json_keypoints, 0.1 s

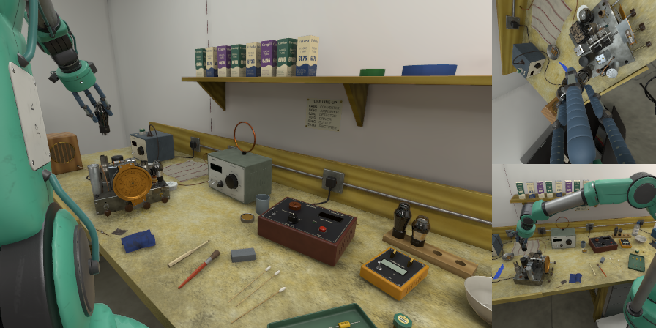R 478 803 378, 47 33 -82, -13 -89 -43, 51. Camera 26 -276 505, 75 59 -31, 62 -78 0
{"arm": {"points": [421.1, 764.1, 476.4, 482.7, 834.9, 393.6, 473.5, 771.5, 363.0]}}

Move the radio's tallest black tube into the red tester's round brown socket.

{"arm": {"points": [436.4, 716.2, 467.5, 501.2, 775.5, 380.9, 490.3, 725.4, 356.9]}}
